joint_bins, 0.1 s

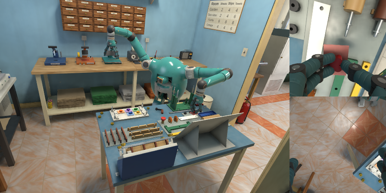R joints 29 144 -8 78 -38 100 85, 373 -481 407, 0 0 -100, 0 100 0, 126, tips 0 -75 146, 12 74 147, -12 74 147. L joints 109 103 -90 117 -78 79 95, 414 385 123, -1 0 -100, 51 86 -1, 8, tips 0 13 145, 12 -12 146, -12 -12 146. Torso joints 420. Base. Camera 1666 476 805, -82 -36 -45, -44 89 9

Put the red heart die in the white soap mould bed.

128 128 128 128 128 128 128 255 128 128 128 128 128 128 128 128 128 128 113 133 129 128 129 139 0 128 128 128 128 128 128 128 128 128 128 128 128 128
